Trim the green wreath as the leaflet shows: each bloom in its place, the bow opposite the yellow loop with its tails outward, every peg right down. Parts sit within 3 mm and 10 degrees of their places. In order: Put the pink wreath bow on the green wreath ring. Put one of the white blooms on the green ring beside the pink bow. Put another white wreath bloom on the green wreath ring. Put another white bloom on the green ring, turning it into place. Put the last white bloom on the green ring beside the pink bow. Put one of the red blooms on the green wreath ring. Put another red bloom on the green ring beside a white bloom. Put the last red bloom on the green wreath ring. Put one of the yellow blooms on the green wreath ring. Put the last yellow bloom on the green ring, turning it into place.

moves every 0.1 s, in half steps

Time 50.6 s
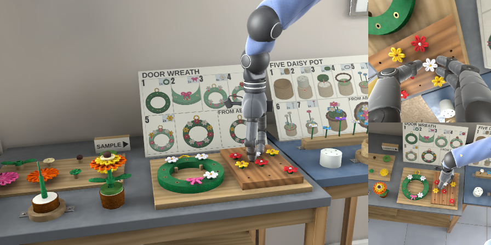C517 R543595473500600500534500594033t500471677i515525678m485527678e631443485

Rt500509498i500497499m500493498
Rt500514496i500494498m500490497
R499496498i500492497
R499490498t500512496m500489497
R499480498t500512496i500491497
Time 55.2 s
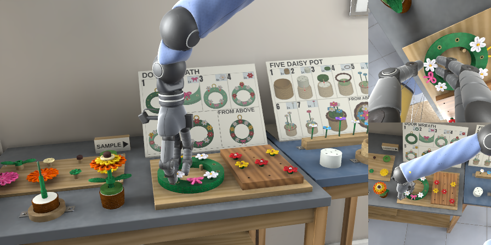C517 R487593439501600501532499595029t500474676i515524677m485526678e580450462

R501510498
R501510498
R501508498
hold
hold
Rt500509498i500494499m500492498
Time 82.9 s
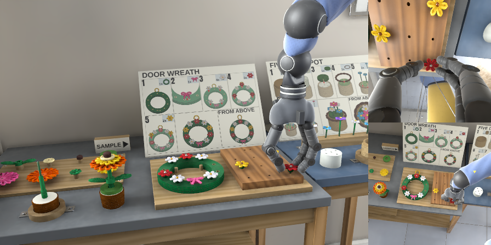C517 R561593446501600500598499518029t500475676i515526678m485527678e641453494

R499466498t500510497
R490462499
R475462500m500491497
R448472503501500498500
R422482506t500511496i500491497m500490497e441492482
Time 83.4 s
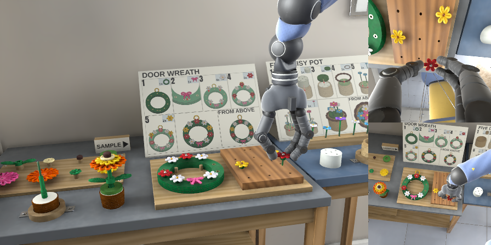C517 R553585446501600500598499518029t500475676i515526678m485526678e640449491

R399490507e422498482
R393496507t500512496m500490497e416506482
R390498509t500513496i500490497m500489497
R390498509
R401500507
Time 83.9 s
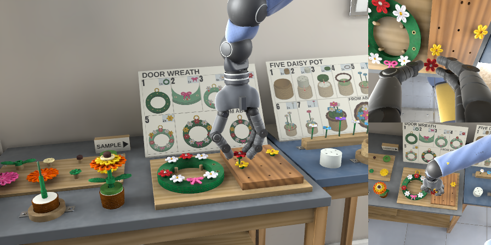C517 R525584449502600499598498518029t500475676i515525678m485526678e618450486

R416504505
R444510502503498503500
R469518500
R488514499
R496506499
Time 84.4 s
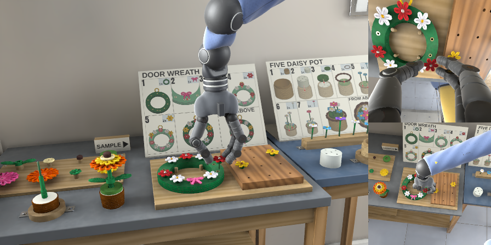C517 R514588450501600500598499518029t500475676i515525678m485526678e607454483

hold
hold
R499498498
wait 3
R498500499
R499502504e497500497
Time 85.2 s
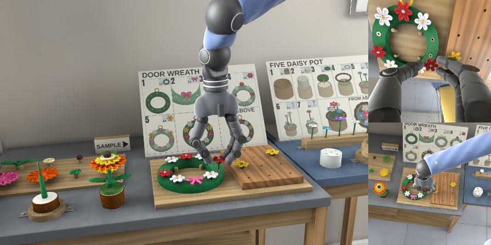C517 R514588450501600500598499518029t500475676i515525678m485526678e607454483

R498502508500498500500
R498502508
R498504508500498500500
R498504508501498498500
R497504503
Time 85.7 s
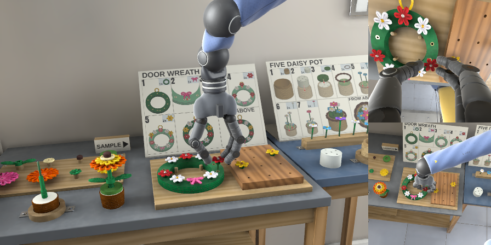C517 R514589453502600500598498520029t500475676i515525678m485526678e607454483

R498506499
R499506498
R501506498
R501504496
R499504496
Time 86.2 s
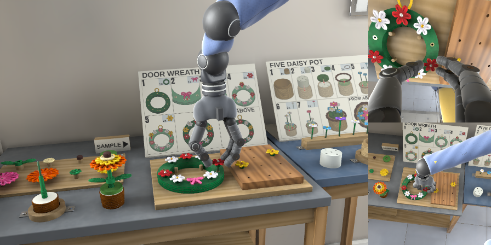C517 R514591453502600500598498520029t500475676i515525678m485526678e606455483

R499506498
R499510498
R501510498
R501510498
R499510498
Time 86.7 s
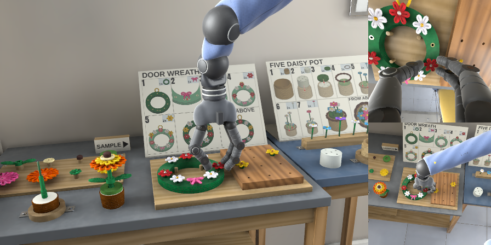C517 R514594453502600500598498520029t500475676i515525678m485526678e605457484

R499510498
R499508498
hold
R501498498
hold
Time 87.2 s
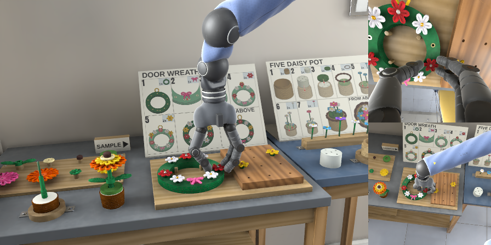C517 R514595453502600500598498520029t500475676i515525678m485526678e604458484

hold
hold
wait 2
Rt500508498i500493498m500492498
Rt500502500i500498500m500498500
Rt500499500i500501500m500501500
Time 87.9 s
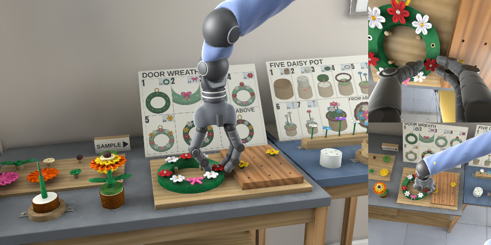C517 R514595453502600500598498520030t500473677i515526678m485527678e605458484

Rt500498500i500503500m500503500
Rt500498500i500503500m500503500
hold
hold
Rt500498500
R499492498
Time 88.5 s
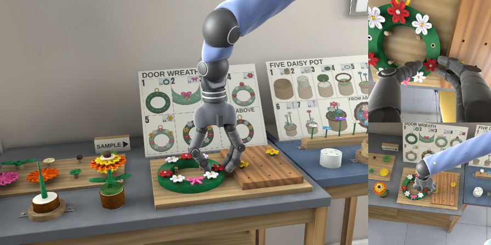C517 R514595453502600500598498520036t500471677i515529678m485530678e605458484

R501478498
R508464500i500501500
R534462505499504502500
R557470511499508502500
R570484516499510502500
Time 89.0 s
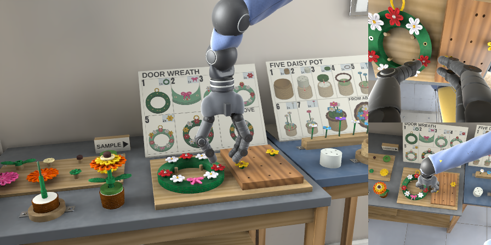C517 R521588454500600500598500517038t500470677i515529678m485530678e614453486

R566498515500508500500
R546510508500506500500e535504515
R522514502
R507508498
R501504498
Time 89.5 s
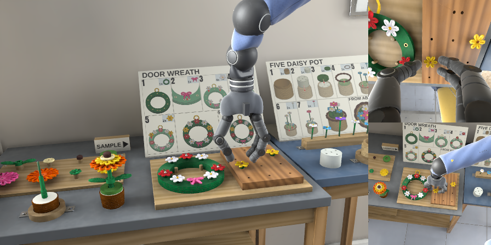C517 R531590457500600500599500513038t500470677i515530678m485530678e623454490

hold
R501498498
hold
hold
hold
R499500498501500498500
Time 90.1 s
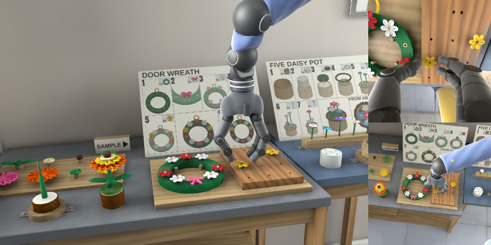C517 R531590457500600500599500513038t500470677i515529678m485530678e623454490

R499504498
R499508498499502498500
R501510498
R501510498
R499510498
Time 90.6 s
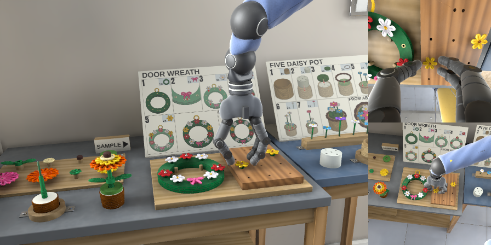C517 R531593457501600499599499512038t500470677i515529678m485530678e621455490

R499510496
R499508496
R501506498
R501504498
R501504498
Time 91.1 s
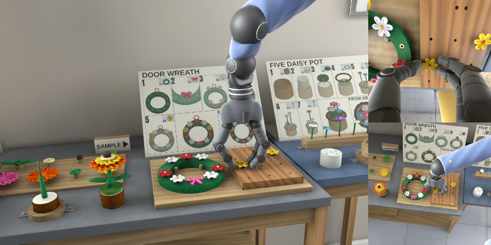C517 R531595457501600499599499512038t500470677i515529678m485530678e621457491

R499502498
R499498498
hold
hold
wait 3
Rt500502499m500499500
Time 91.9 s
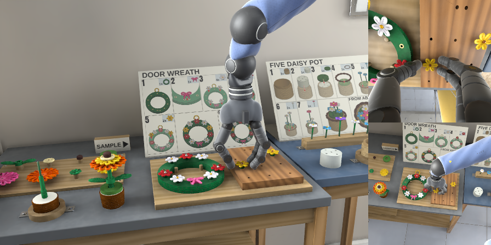C517 R531595457501600500599499512038t500470677i515530678m485530678e620457491

Rt500506499i500496500m500495500
Rt500505500
Rt500504500i500496500m500495500
Rt500501500i500499500m500499500
Rt500506498i500496499m500496499
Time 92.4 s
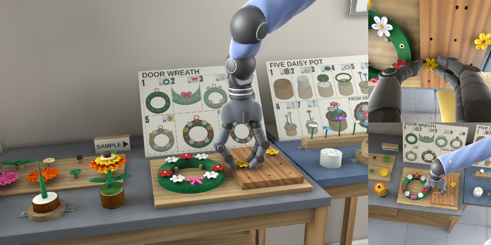C517 R531595457501600500599499512032t500473677i515527678m485527678e621457491

Rt500511496i500493498m500492498
Rt500514495i500490497m500489497
hold
R499492498t500513496i500490497m500489497
R499484498
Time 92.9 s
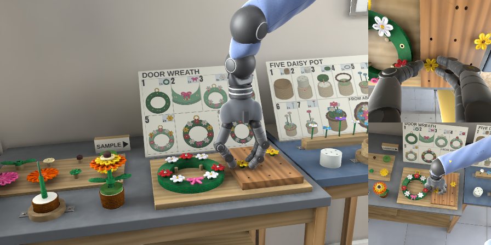C517 R531595457501600499599499512029t500475676i515526678m485526678e621457491

R501474498
R501468498
R494464500
R483462502
R463468507
